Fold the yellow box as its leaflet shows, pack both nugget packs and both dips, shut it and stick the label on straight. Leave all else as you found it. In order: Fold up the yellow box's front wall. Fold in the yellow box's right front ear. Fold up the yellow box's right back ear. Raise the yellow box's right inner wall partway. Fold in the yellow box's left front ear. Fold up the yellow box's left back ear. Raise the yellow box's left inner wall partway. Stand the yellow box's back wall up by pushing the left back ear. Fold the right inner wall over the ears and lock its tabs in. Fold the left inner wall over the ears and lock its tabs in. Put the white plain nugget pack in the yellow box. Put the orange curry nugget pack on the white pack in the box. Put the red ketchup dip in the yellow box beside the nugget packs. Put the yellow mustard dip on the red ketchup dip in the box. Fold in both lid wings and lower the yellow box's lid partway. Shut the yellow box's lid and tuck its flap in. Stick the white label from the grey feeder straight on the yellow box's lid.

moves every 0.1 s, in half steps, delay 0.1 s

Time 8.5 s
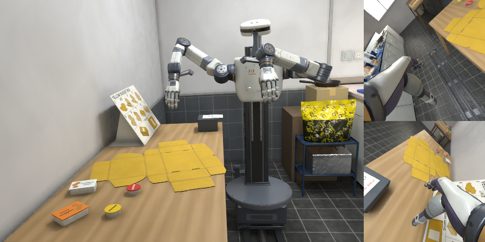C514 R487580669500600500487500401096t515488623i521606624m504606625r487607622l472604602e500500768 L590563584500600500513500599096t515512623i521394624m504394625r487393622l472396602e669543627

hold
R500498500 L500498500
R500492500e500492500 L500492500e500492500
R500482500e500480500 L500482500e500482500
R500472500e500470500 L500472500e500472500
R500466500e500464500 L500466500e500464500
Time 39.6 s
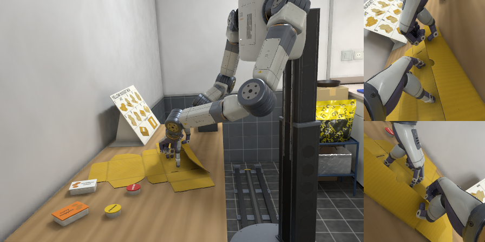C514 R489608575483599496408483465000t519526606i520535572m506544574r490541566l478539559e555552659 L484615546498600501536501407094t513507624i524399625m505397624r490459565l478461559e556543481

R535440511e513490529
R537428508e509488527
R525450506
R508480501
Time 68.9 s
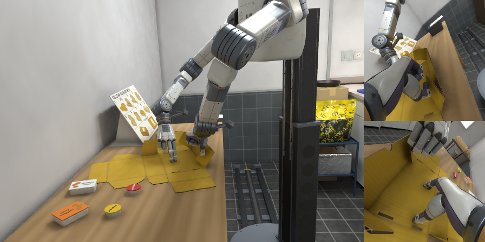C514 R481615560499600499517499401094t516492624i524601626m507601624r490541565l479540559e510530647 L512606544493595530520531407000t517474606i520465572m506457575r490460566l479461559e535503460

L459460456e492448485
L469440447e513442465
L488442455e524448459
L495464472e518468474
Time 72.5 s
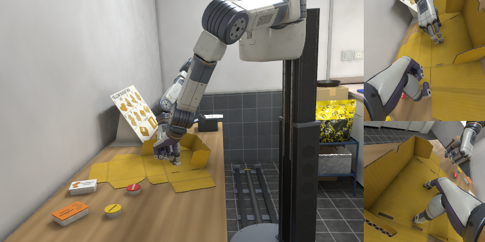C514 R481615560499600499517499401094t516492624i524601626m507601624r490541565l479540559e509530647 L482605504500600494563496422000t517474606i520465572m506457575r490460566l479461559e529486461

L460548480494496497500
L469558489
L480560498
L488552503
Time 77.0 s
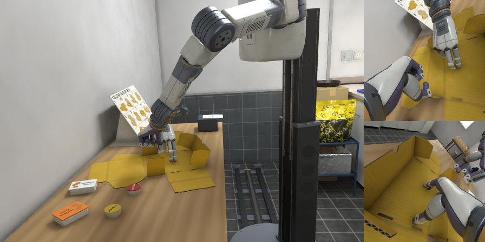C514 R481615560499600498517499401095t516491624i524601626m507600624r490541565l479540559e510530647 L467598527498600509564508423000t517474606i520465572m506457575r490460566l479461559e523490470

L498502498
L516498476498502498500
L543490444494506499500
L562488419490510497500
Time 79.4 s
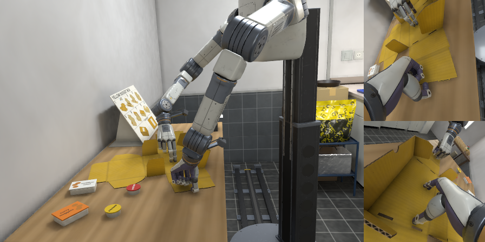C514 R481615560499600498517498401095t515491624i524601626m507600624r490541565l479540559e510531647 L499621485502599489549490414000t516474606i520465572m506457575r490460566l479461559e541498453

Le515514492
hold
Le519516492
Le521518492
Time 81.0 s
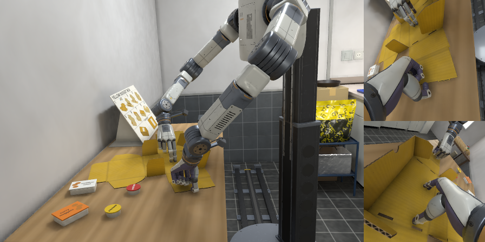C514 R481615560499600498517499401095t515491624i524601626m507600624r490541565l479540559e510531647 L499621485502599489549490414000t516475606i520465572m506457575r490460566l479461559e558510447

Le531534505
Le531536507
L495506509502500500500e533538509
L497498510514500503500e539538508
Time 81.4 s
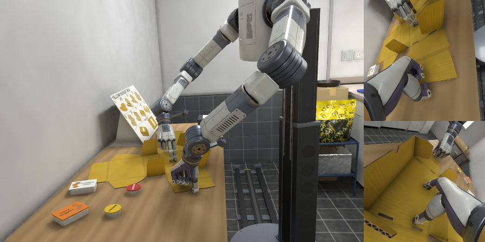C514 R481615560499600498517498401095t515491624i524601626m507600624r490541565l479540559e510531647 L499621485502599489549490414000t516475606i520465572m506457575r490460566l479461559e564516448

L499490512531500505500
L499484510539500506500
L495480511539500506500
L493478513525500506500
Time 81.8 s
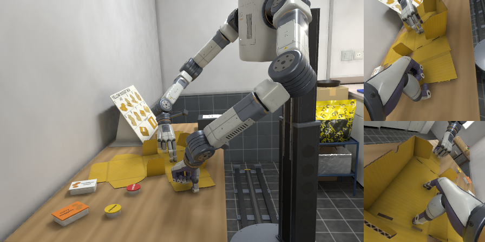C514 R481615560499600498517498401095t515491624i524601626m507600624r490541565l479540559e510531647 L500618486499600509549508413000t515476608i520465572m506457575r490460566l479461559e572523449

L494476517506500501500
L492470525488500497500
L491466533473500493500
L490466537465500493500
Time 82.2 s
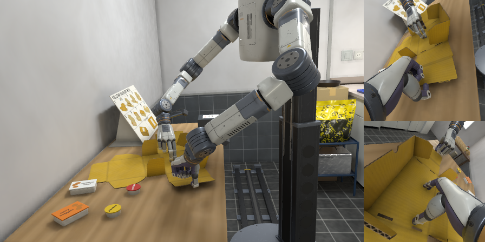C514 R481615560499600498517498401095t515490623i524600626m507600624r490541565l479540559e510531647 L499613487499600508549508413001t515477608i520465572m506457575r490460566l479461559e573521448

L488468541465500493500
L488474543469500493500
L488478545475498494500
L487482550492498499500
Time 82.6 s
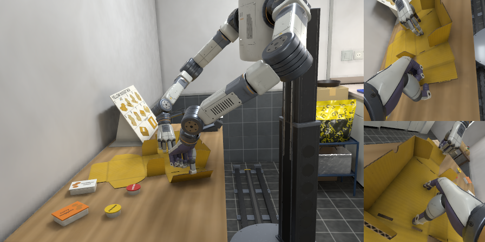C514 R481615560499600498517498401095t515490623i524600626m507600624r490541565l479540559e510531647 L498606491504599484549484414001t515477608i520465572m506457575r490460566l479461559e566511444

L487484552508500503500
L487494554520500504500
L487504552524500504500
L487514554529500505500
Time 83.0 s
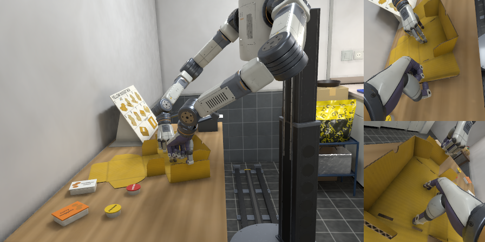C514 R481615561499600498517498401095t515491624i524601626m507600624r490541565l479540559e510531647 L496602501502599490550490414000t517473604i520465572m506457575r490460566l479461559e563511445

L487522552531500505500
L491522533522500504500
L495512509
L500496476
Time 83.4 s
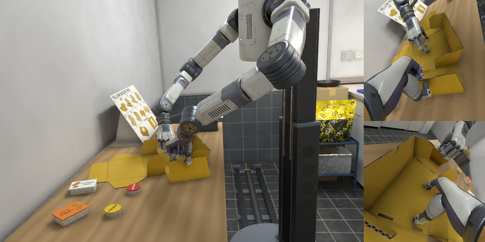C514 R481615561499600498517498401095t515491624i524601626m507600624r490541565l479540559e510531647 L495605510499600506549506413000t517474606i520465572m506457575r490460566l479461559e564517448

L507486447
L510474437
L508464441
L504472461
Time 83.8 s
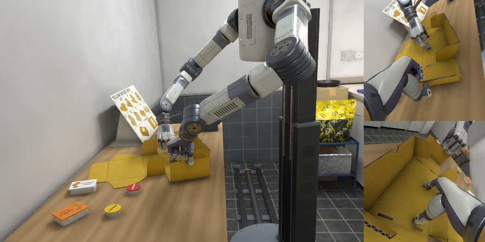C514 R481615561499600498517498401095t515491624i524601626m507600624r490541565l479540559e510531647 L497601500498600507549507413000t517474606i520465572m506457575r490460566l479461559e569514445

hold
hold
hold
hold
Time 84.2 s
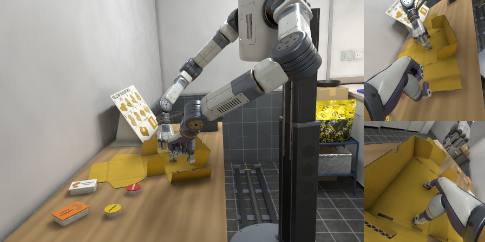C514 R481615561499600498517498401095t515491624i524601626m507600624r490541565l479540559e510531647 L497598497498600507549507413000t517474606i520465572m506457575r490460566l479461559e572511442

hold
L496504498
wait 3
Lt500501501i500500503
Lt500510510i501491524m500497510r499500503l500500501
Lt500530515i502456544m498476532r499495523l501501514
Lt498549506i501420533m497439538r496461547l497484538
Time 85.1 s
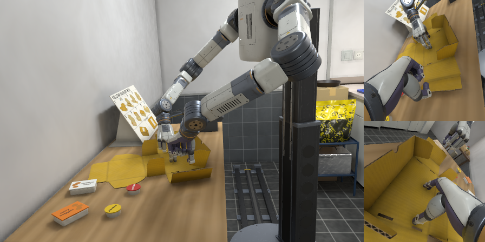C514 R481615561499600498517498401095t515491624i524601626m507600624r490541565l479540559e510531647 L497598497498600507549507413001t517477610i520464581m506456577r490460567l479461560e571512443

Lt497548492i500419507m499426522r495425539l492443540
Lt498531486m500439499r498423512l489417508
Lt500514489i500481490r502455494l493435485
Li500495496r502484494l499471480
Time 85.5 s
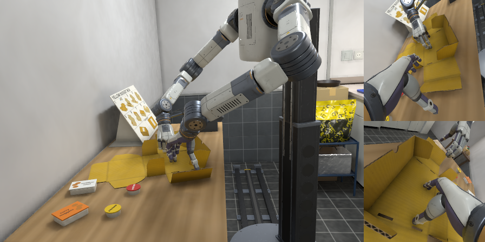C514 R481615561499600498517498401095t515491624i524601626m507600624r490541565l479540559e510531647 L497598497499600507549507413096t515531612i521376611m504381613r485391615l471405605e571512443

Lr501490495l501492491
R503516506 L498498502504494498500
R503502506 L501490508509482493500
R516490496506500499500 L502484516515470488500
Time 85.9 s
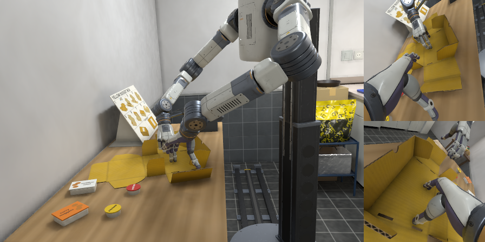C514 R481615561499600498517499401095t515491624i524601626m507601624r490541565l479540559e510530647 L497598497499600507551507414096t516536607i521371607m504370608r487371606l470376584e572511442

R542486480510500499500 L502480522517466486500
R552496473512500501500t500500501r500500501l500499501e487488489 L504476524517466486500
R534520483t500499500e494500480 L504474524517466486500
R510532495 L502476524517468486500
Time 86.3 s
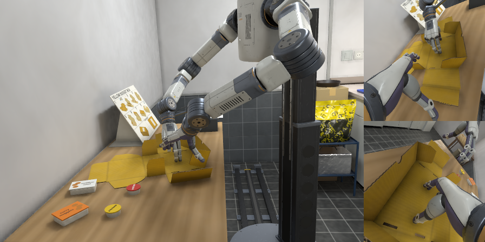C514 R488614558499600504517504402093t515493624i524602626m507601625r490541565l479539559e508529647 L498594501505598519569510429096t516536607i521371607m504370608r487369605l469375583e574509441

R502530504m500503501 L499476528517468486500
R503528508i500501499m500505502 L496480522513472489500
Ri500501499m500506503 L495488513509480491500
Ri500501499m500507503 L495494507506488495500
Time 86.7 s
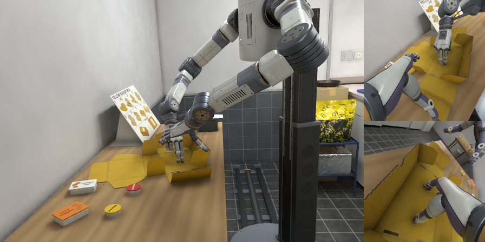C514 R489615557498600502517502401092t515492624i524601626m507597623r490541566l479539560e508529646 L499588507508595531584511447096t516536607i521371607m504370608r487369605l469375583e574506440

Ri500502498 L494496505504492498500
Ri500503497m499509502 L496496504504494498500
Rm499510502 L496496504504494496500e496492498
Ri500504496m499511502 L495496509506494495500e488488499
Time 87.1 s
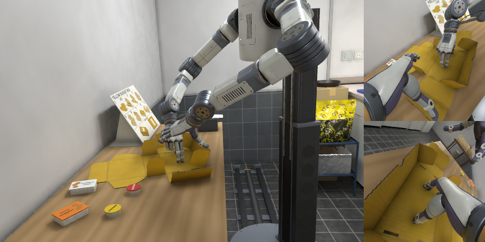C514 R489615557498600501517501401091t515492624i524601626m506597624r490541566l479539560e509530647 L498586509508593535588510454096t516536607i521371607m504370608r487369605l469375583e574506439

Ri500502499m500512502 L494496521508496497500e462470500
Ri500499502 L496498520508496497500e440440498
Rm500513502 L494498505504496498500e446440499
Le474468501
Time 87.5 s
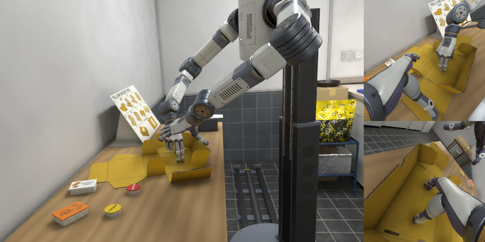C514 R489615557498600500517501401093t515492624i524603624m506598624r490541566l479539560e509530647 L498585513508592539590510457096t516536607i521371607m504370608r487369605l469375583e567499439

Rm499514502 Le494494501
Le500500500
Rm499514501 Le500500500
Rm499515500 Le500500500
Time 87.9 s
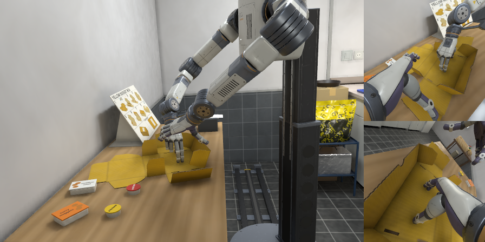C514 R489614557498600500517500401092t515492624i524601625m506598626r490541566l479539560e509529647 L498585513508592539590510458096t516536607i521371607m504370608r487369605l469375583e564495439

R496502498500500500500
Rm499516499
Rm500505499
Rm501492499
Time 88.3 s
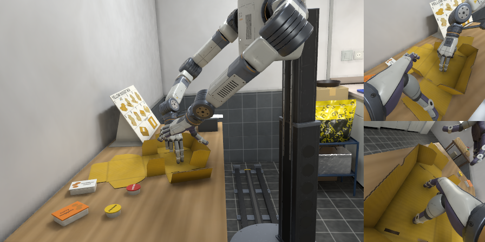C514 R488615557498600498516498401096t515492624i524601625m506612626r490541566l479539560e509530649 L498585512508591540590510458096t516536607i521371607m504370608r487369605l469375583e564495439

Rm501489500
R500502502502500500500
R500506502504500500500 L499494506502494498500
R502512504508500497500m500498500 L497488510505486493500
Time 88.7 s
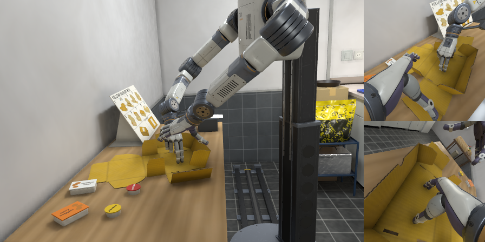C514 R488614557498600500517500401095t515492624i524601625m507603625r490541566l479539560e509530648 L498585512508591540590510458096t516536607i521371607m504370608r487369605l469375583e564495439

R503520508510500497500 L495484509507480493500
R505526510510498499500 L493486507505478491500e446440519
R505526512510498499500m500497501 L489486513509476489500e460462518
Rm500496502 L482484520513472487500e471480515
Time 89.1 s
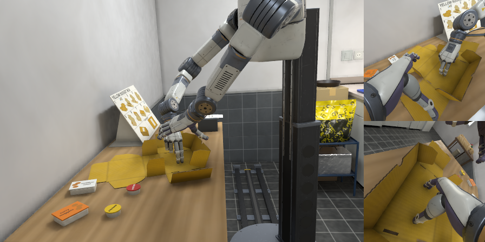C514 R488615557499600502517502401096t515492624i524602625m506604623r490541566l479539560e508529646 L497582514507589545595507470096t516536607i521371607m504370608r487369605l469375583e553483442

Rm500495503 L476488522515468486500e479494512
Ri500498500m500494503 L472496521515466486500e485508510
Ri500498501m500494504 L472502521517466486500e489522509
Rm500494504 L472506519517466486500e495530507
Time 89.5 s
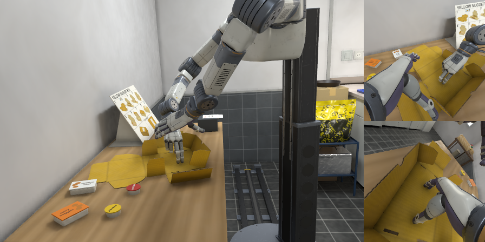C514 R488615557499600502517502401096t515492624i524602625m506604623r490541566l479539560e508529647 L493579519504584554600500492096t516536607i521371607m504370608r487369605l469375583e548481444

Rm501493504 L470508517517466486500e495528507
Rm501493504 L471512515517466486500e497532506
L469512515517466486500e501538506
Rm501492503 L469512515517466486500e505542506
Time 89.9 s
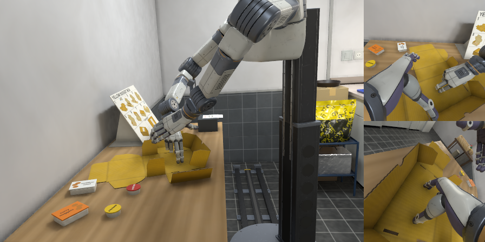C514 R488615557498600501517501401095t515492624i523601626m506603625r490541566l479539560e508529647 L487580523497577564598490516096t516536607i521371607m504370608r487369605l469375583e547487446

L469510513517468488500e505542508
Ri500501499 L469512511517468488500e505546510
L467512511515466486500e505546510
Rm500492503 L467512511515466486500e505546512
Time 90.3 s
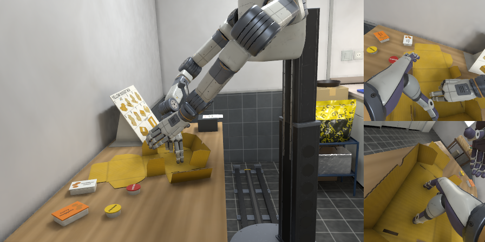C514 R488614556498600501517501401094t515492624i524600626m506603625r490541566l479539560e509529647 L481582526488569571590478537096t516536607i521371607m504370608r487369605l469375583e548495447

Rm500492503 L467514507513472489500e503542514
Rm500491503 L468518501509480491500e505538512
L474520499506488495500e505534512
L477522494e507530509
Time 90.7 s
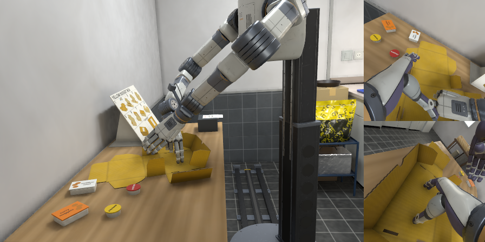C514 R488614556498600501517501401095t515492624i524601625m506602625r490541566l479539560e508529647 L475584528479564574579467551096t516536607i521371607m504370608r487369605l469375583e548504450

Rm501491502 L485516493e507518505
L492508497
hold
Rm501491502
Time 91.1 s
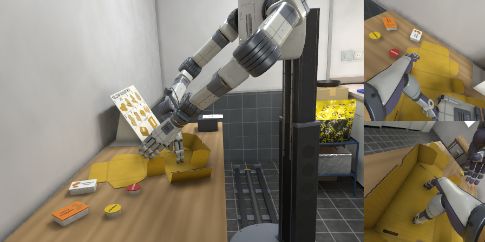C514 R488614556498600501517501401095t515492624i524601625m506602625r490541566l479539560e508529647 L472587527477563574578466553096t516536607i521371607m504370608r487369605l469375583e549508451

L498502500
hold
Rm501490502
L498500500
Rm501490503
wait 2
L498538496504500496500
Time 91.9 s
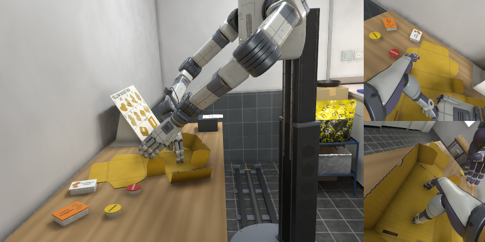C514 R488614556498600501517501401095t515492624i524601625m506602625r490541566l479539560e508529647 L472587527477563574578466553096t516536607i521371607m504370608r487369605l469375583e549508451

L497574494505500493500e510548519
L502590496
Rm500489502 L506578497
L518546502
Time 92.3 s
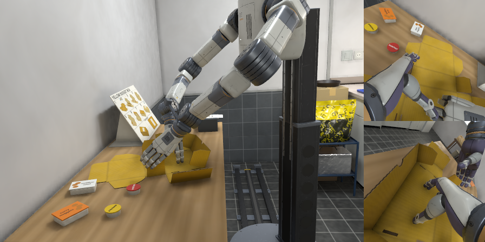C514 R488614556498600501517501401095t515492624i524601625m506602625r490541566l479539560e508529647 L472598527479562576577463552096t516536607i521371607m504370608r487369605l469375583e551516455

L531516505
Rm500489503 L535496509498500500500
R503526514512500499500 L533492509498500500500m496506503
Rm499491503 L531490509498500500500m496508505
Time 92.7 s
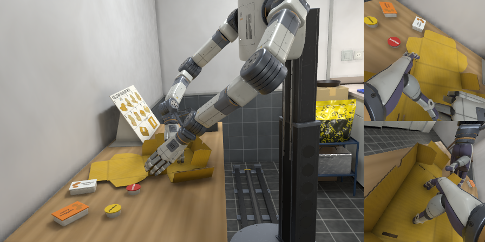C514 R489614556499600501517501402093t515492624i524601625m508600625r490541566l479539560e508529647 L477603527479563575578465552096t516536607i522370606m508364605r487369605l469375583e555521455

Rm498492503 L531492509498500502500i499500501m495510506
L533490509498500502500m494512507
Rm497494502 L539490510498500502500m494514507e525500487
Rm497494502 L545492512498502504500m493516508e527502487
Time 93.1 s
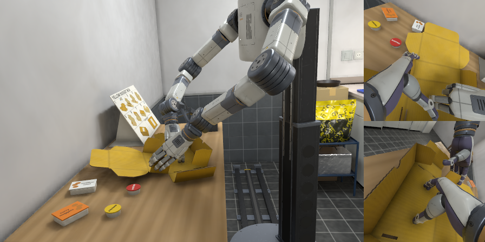C514 R489614556499600501518501402093t515492624i524601625m509599625r490541566l479539560e508529647 L481600528477564574580469552096t516536607i521370607m509361604r487369605l469375583e560521453

Rm496495502 L550496513498502504500m490518509
Rm496495503 L551502511498500502500m489519509
Rm496496503 L556508513496500502500m488521509
L557516512494502499500m487521509
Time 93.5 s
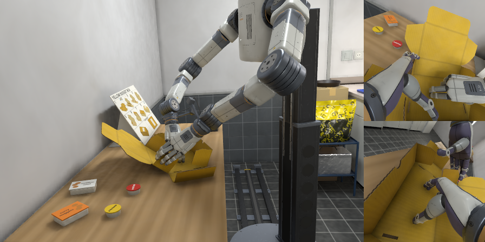C514 R489614556499600501518501402093t515492624i524601625m507599625r490541566l479539560e508530647 L489596530474565571583478550096t516536607i521370608m511363604r487369605l469375583e566522450

Rm496496503 L556522513491504495500m487522509
Rm496496503 L553530511489504491500m486522509
R495528509 L549536511489504489500m485522510e502506504
Rm497497502 L533534507m485521510e496502504
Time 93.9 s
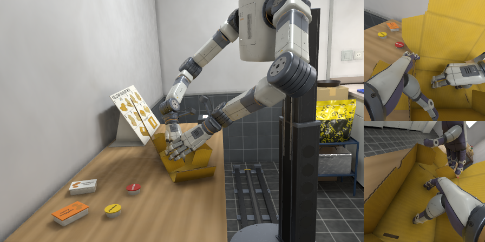C514 R490614557499600501518501402094t515492624i524601625m506600625r490541566l479539560e508529647 L498597532472571565586488550096t516536607i522371608m510368605r487369605l469375583e571524450

L507516505503500492500m496503502
Lm504490497
Lm506488496
Rm496498502 L496500498m504488495
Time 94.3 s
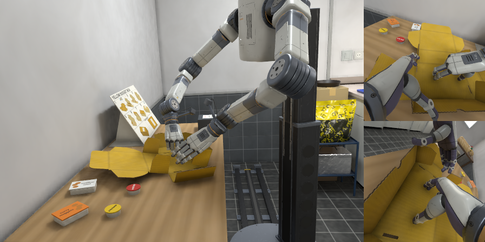C514 R489614557499600501518501402093t515492624i524601625m507599625r490541566l479539560e509529647 L503601533476573563586485549096t516536607i521370607m499382613r486369605l469375583e571525451

Rm496499503 Lm502493497
Lm501496498
L494502497
hold
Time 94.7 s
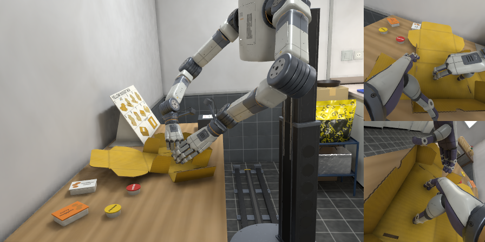C514 R490614557499600501518501402094t515492624i524601625m507600625r490541566l479539560e509529647 L503601533476573564586485549096t516536607i521370607m503370608r487369605l469375583e571525451

Rm496500502 L494504497
L494504499
hold
hold
Rm496501502 L496476498
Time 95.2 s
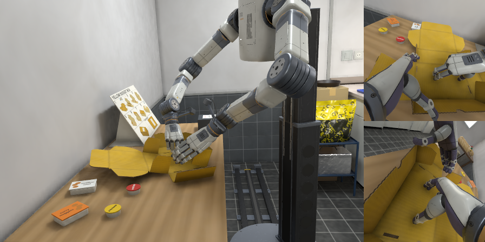C514 R489614557499600501518501402094t515492624i524601625m507600625r490541566l479539560e509529647 L503601532476573564586485549096t516536607i521370607m504370608r487369605l469375583e571524451

L492450497
Rm495501502 L475442494502498498500
L459452490506496495500e475468486
L441466488511494493500
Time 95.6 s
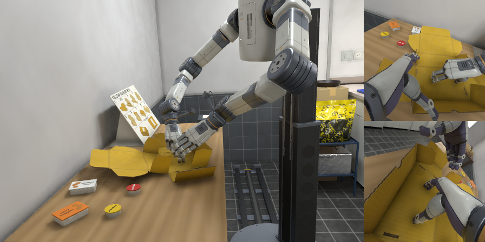C514 R490614557499600501518501402094t515492624i524601625m506600625r490541566l479539560e509529647 L501593532476573564585484550096t516536607i521370607m504370608r487369605l469375583e571521448

Rm496501502 L430480485513492491500
L424488485515490490500
Rm496502502 L424492483515490490500e463484508
L426492483515490492500e461482508
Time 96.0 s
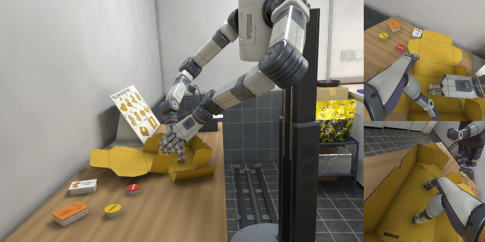C514 R490614557499600501518501402094t515492624i524601625m506600625r490541566l479539560e509529647 L489587530476569569581475553096t516536607i521370607m504370608r487369605l469375583e564516448

L428494483513492493500
L455498490510494495500
L479500494
Rm496502502
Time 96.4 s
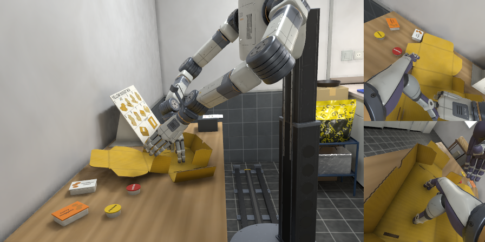C514 R490614557499600501518501402094t515492624i524601625m506601625r490541566l479539560e509530647 L476585527475563574577467554096t516536607i521370607m504370608r487369605l469375583e557513449

hold
hold
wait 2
L496506498
Rm496503502 L496508498
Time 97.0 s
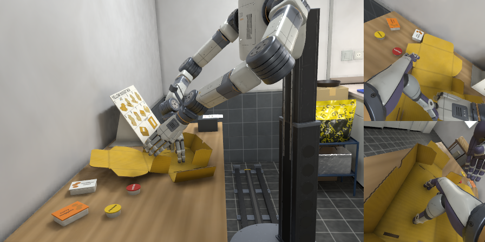C514 R489614557499600501518501402094t515492624i524601625m506601625r490541566l479539560e509530647 L476584527475563574577466555096t516536607i521370607m504370608r487369605l469375583e557513449

L496506498500500498500
hold
hold
hold
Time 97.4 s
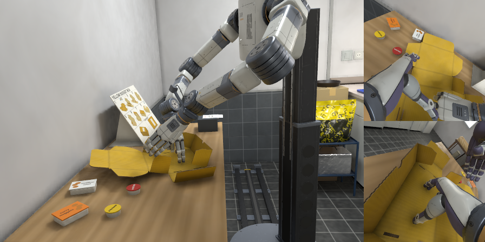C514 R489614557499600501518501402094t515492624i524601625m506601625r490541566l479539560e509530647 L476585527475563574576466555096t516536607i521370607m504370608r487369605l469375583e557513449

L498540496
L500574496
L504582498
L504564498500500500500
